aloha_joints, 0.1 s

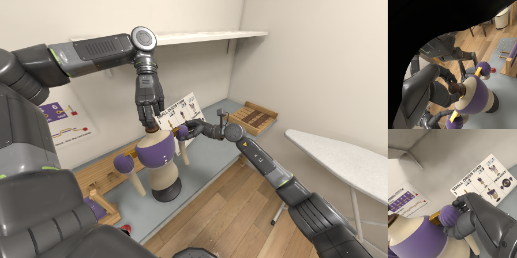R joints 60 -1 -61 73 -88 41 -143, 433 264 320, -56 76 -34, 81 59 -2, 49, tips 14 15 124, 21 79 126, 4 78 126, -12 74 122, -28 74 109. L joints -42 122 55 94 150 -109 -107, 322 314 444, 0 -1 -100, 81 59 -1, 24, tips 16 -27 124, 24 -65 126, 6 -66 125, -10 -42 56, -22 -42 51. Torso joints 387. Base. Camera 70 40 690, 70 33 -63, 42 -91 0
[-0.730, 2.128, 0.956, 1.639, 2.610, -1.911, -1.860, 0.25, 0.016, -0.027, 0.124, 0.024, -0.065, 0.126, 0.006, -0.066, 0.125, -0.010, -0.042, 0.056, -0.022, -0.042, 0.051, 1.039, -0.016, -1.062, 1.268, -1.528, 0.722, -2.503, 0.51, 0.014, 0.015, 0.124, 0.021, 0.079, 0.126, 0.004, 0.078, 0.126, -0.012, 0.074, 0.122, -0.028, 0.074, 0.109, 0.387, 0.000, 0.000, 0.000]

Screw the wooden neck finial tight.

[-0.721, 2.122, 0.951, 1.647, 2.606, -1.896, -1.831, 0.10, 0.016, -0.035, 0.122, 0.023, -0.061, 0.124, 0.006, -0.063, 0.124, -0.010, -0.042, 0.056, -0.021, -0.041, 0.051, 1.040, -0.016, -1.063, 1.270, -1.529, 0.721, -2.500, 0.36, 0.016, 0.031, 0.121, 0.021, 0.069, 0.124, 0.004, 0.073, 0.124, -0.012, 0.073, 0.122, -0.028, 0.074, 0.109, 0.387, 0.000, 0.000, 0.000]
